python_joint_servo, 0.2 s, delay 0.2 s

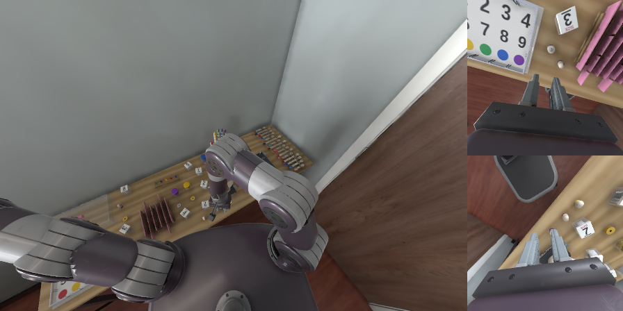R joints -40 30 46 99 1 6 57, 291 9 113, 0 0 -100, 30 95 0, 26. L joints 68 53 1 126 14 -1 127, 174 478 120, 0 0 -100, 50 -87 0, 26. Torso joints 814. Base. Camera 14 -7 903, 60 -9 -79, -15 -99 0
right.servo_j([-0.703, 0.517, 0.797, 1.724, 0.018, 0.107, 0.989])
right.gripper.move(0.026)
left.servo_j([1.190, 0.933, 0.018, 2.203, 0.247, -0.014, 2.225])
left.gripper.move(0.026)
torso.move(0.814)
base.move(0.000, 0.000, 0.000)

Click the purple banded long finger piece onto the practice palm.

right.servo_j([-0.702, 0.517, 0.797, 1.724, 0.020, 0.107, 0.986])
left.servo_j([1.190, 0.932, 0.018, 2.203, 0.247, -0.013, 2.225])
base.move(-0.001, 0.013, -0.129)
